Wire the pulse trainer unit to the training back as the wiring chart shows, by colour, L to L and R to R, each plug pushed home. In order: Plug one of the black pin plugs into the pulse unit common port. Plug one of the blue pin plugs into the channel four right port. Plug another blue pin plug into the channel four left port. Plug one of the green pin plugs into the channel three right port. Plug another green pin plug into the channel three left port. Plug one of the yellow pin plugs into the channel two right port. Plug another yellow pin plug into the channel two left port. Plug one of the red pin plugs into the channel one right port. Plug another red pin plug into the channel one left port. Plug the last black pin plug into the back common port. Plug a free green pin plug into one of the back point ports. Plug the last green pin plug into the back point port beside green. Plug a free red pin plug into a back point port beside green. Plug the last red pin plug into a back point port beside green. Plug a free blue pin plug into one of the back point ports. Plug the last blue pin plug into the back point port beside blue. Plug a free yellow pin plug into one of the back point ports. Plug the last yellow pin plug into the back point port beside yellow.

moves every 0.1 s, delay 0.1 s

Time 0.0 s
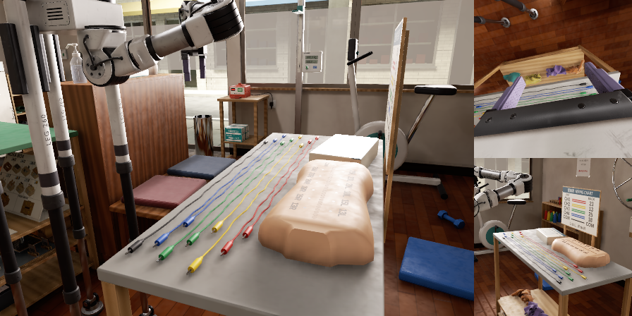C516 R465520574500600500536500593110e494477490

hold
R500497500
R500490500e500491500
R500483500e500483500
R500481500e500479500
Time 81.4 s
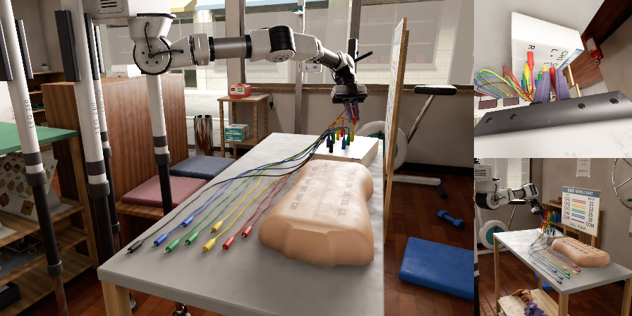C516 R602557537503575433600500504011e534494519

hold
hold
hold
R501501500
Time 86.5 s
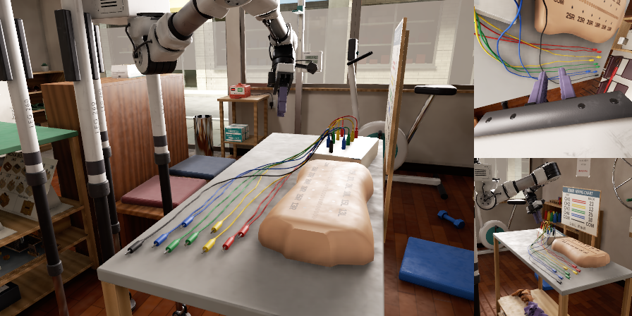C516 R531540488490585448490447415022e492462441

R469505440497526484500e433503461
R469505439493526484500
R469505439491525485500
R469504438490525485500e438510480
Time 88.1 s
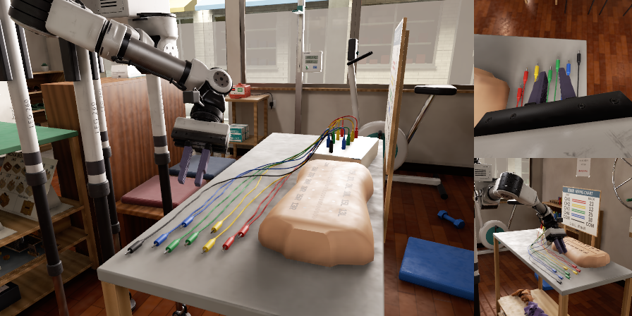C516 R472561403477570432403489522022e406478428

R463535499496513493500
R473524500497508495500
R486513500
hold
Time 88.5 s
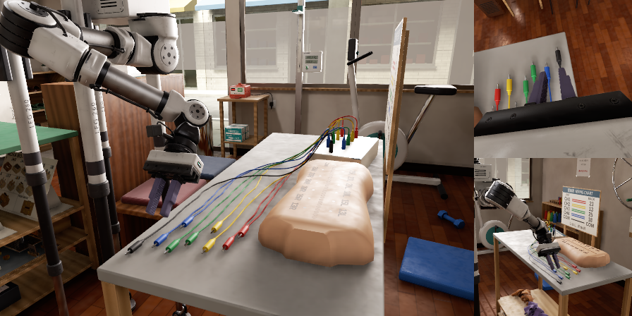C516 R458573403473568432407500537022e398485431

hold
R501500501500501500500
hold
R500500500
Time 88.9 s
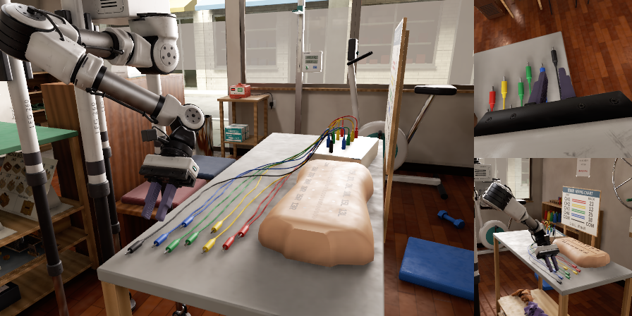C516 R458574403473568432407500537022e398486431

R497500495500500500497
R493502487
R489505478501501501500
R486508472
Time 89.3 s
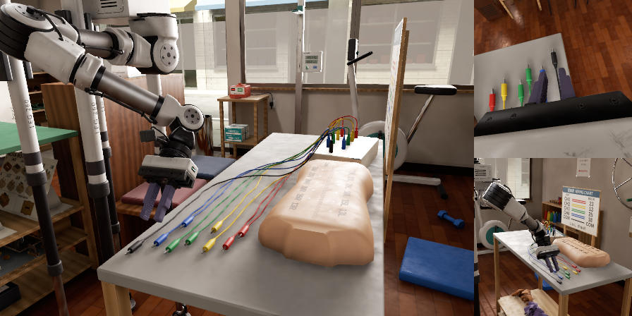C516 R456574400473568432407500538022e397485432

R487511475
R491514483
R496514492
R499512497
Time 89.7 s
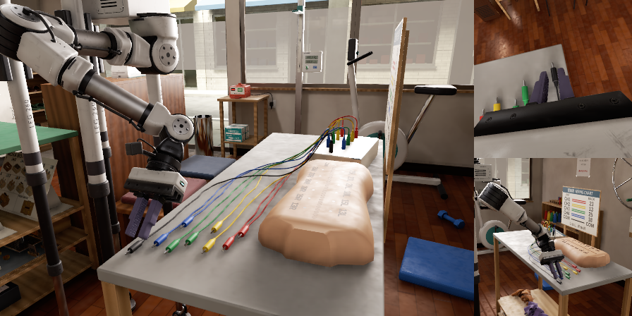C516 R451579391471568433408499539019e395487433

R500508499
hold
hold
hold
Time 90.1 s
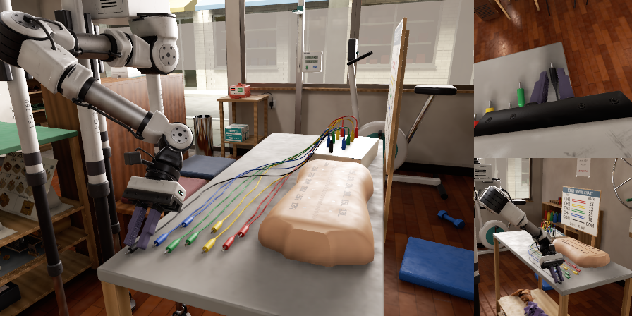C516 R451582390472568433408499538019e395489433

R500500501500500500481
hold
hold
hold
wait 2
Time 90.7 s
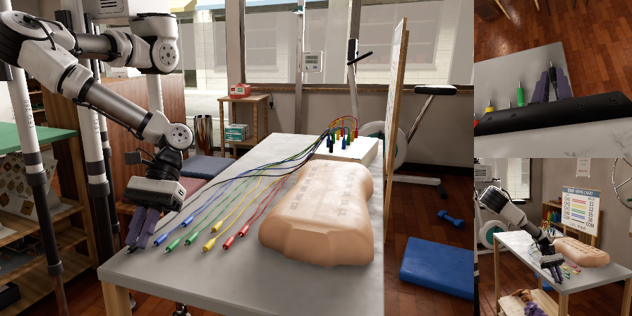C516 R451582391471568433408499538011e395489433

hold
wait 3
R504488502501501498500e501488501
R508475504504502497500e498479504
R514458508507503494500e493469510
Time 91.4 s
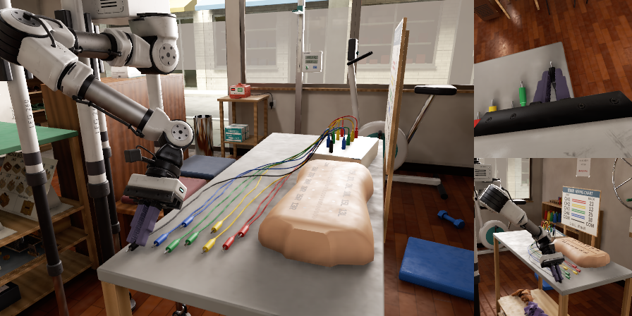C516 R453577391472570434408501539011e395485433

R518450512510504492500e491466514
R528449517513505489500e496468512
R537455523515506488500
R548467529516506487500
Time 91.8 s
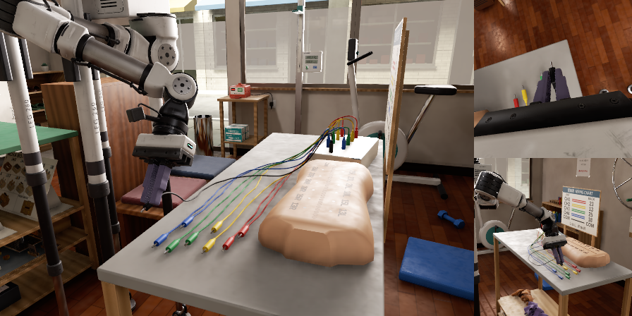C516 R463558398479583449411506546011e393473437

R554479534517506486500
R559490537519507485500
R561496538520508484500
R562498539520508484500
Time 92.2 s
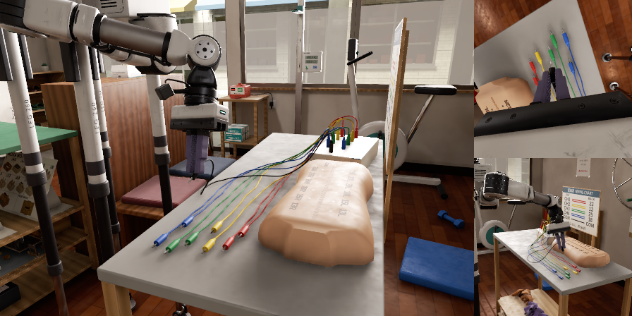C516 R486552412494596472418511556011e401477431

R562499539520507483500
R562499539520507483500
R562499539520508483500
R562499539520508483500
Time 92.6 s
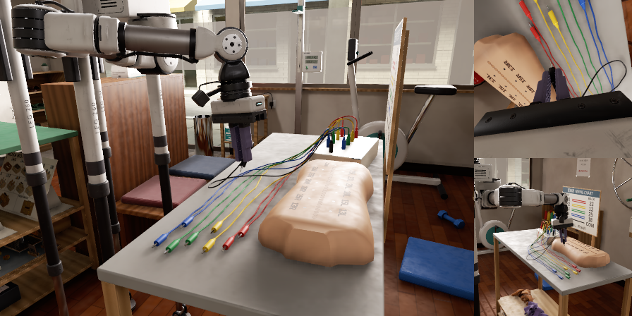C516 R511552428515599498427512567011e412489424

R562499539520508483500
R562499539520507484500
R562499539519507484500
R561499539517507485500
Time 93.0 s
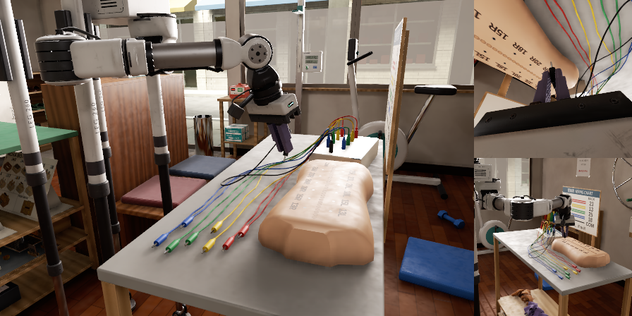C516 R535551443537590521437508577011e424502420

R560501538516507486500
R558505537515506487500
R553509534513505488500e533536503
R541512526509504491500e528531505
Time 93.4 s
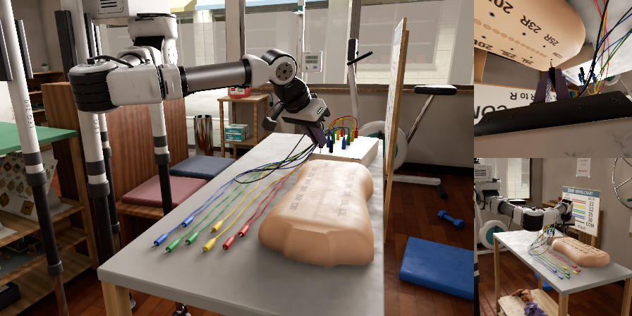C516 R558553458554577535444502583011e438515420

R528513518505502495500
R514510509502501498500
hold
hold
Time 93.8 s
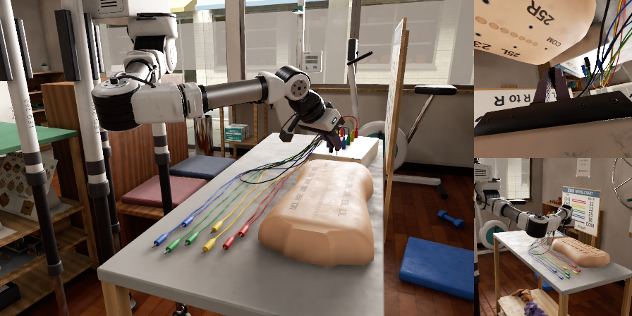C516 R566557463558573537446500584011e444521421

hold
R500500500
R500501499
R498503496501500499500
R496507493502500499500
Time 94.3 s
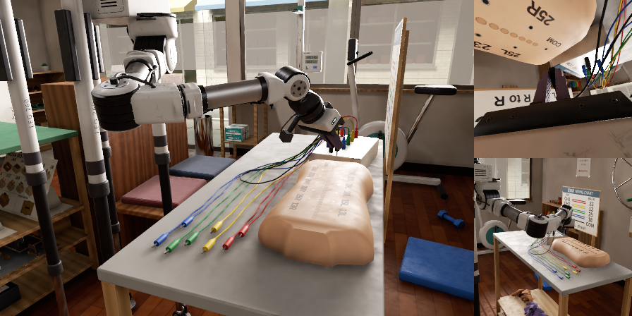C516 R566557462558573537446500584011e443521421

R497511494
R499513498
R500511500
R500507500
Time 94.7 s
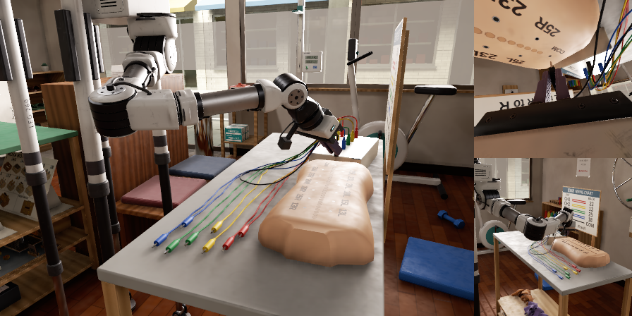C516 R565561461559571539446499584011e442524422

R500504499
R500505500
R500508500
R500512500
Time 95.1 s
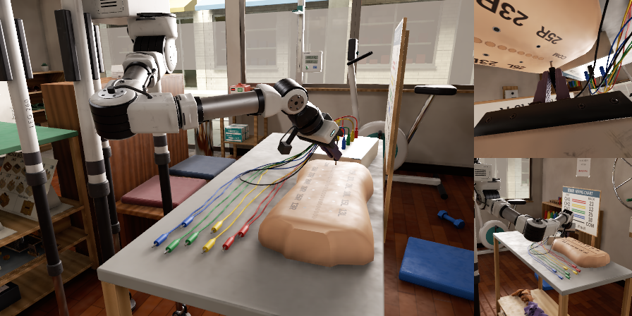C516 R564563461559571539446499584011e441525422

R500515500
R501514500
R501512500
R501509500
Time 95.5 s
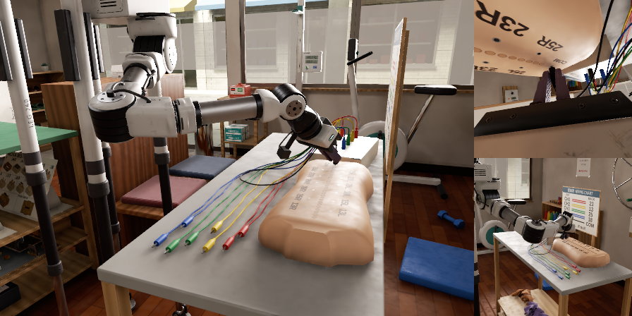C516 R564566461559570539446499584011e441527423

R501503500
R501499500
hold
hold
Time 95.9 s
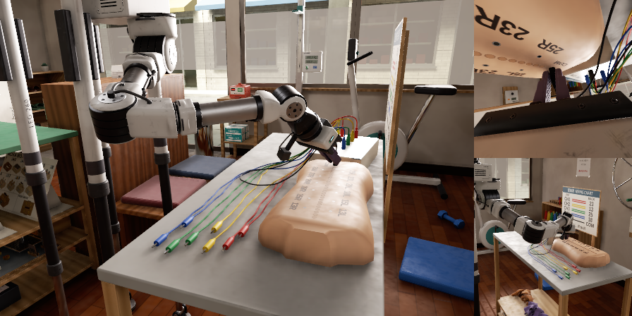C516 R564566461558571539446499584011e441526422

hold
R501499500500500499512
hold
hold
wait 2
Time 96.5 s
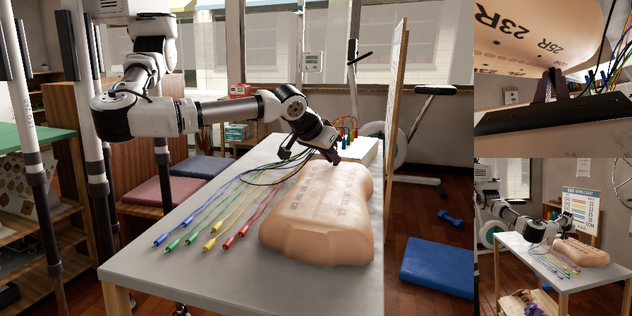C516 R565566461559571539445499584016e441526422

hold
hold
hold
R491489495499500501500
R481479488497499503500
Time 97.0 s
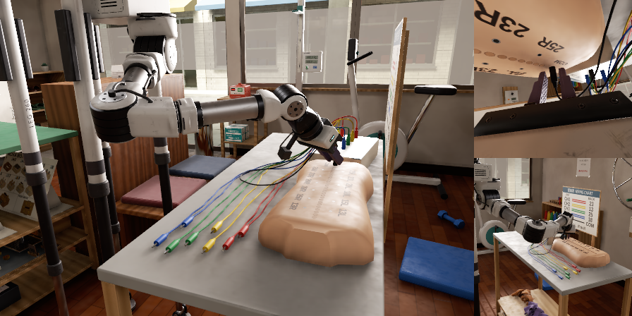C516 R565566461559571539446500584023e441526422

R466474477491497507500
R453477469484494513500
R443485462478491518500
R438492460475490521500
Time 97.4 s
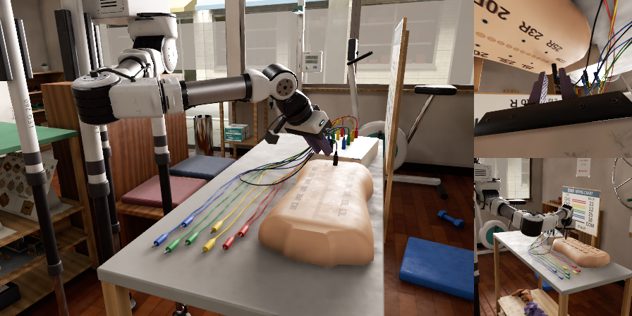C516 R550556451548583529441505581023e432509419

R437498460474490522500
R439500462474490522500e485451503
R441501463473489522500
R441502463473489523500
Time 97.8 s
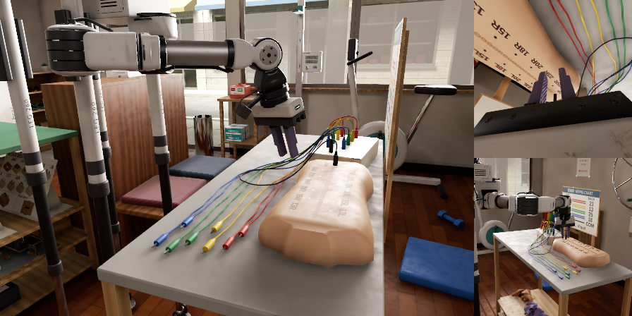C516 R525554436519598502428513568023e425489420

R441506463473490523500
R442511463473490522500
R442518463473490522500
R442524463474490522500e502488503
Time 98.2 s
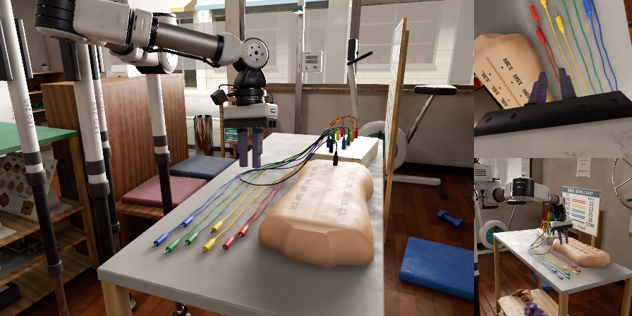C516 R502557421492594466416511553023e423474423

R445531465476491520500e498511498
R451533469479492518500e499520495
R461529476484494513500
R472521483489496508500
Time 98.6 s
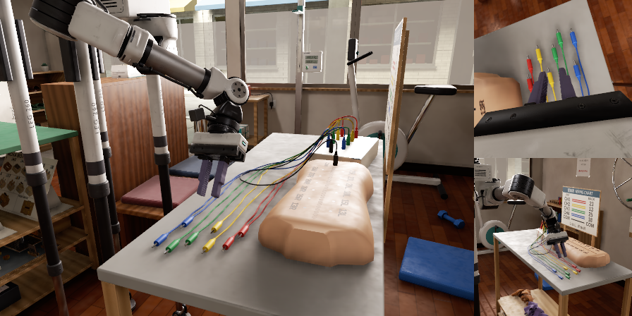C516 R481569408474574438409502540023e422479422

R485512491494498504500
R495505497498499502500
hold
hold
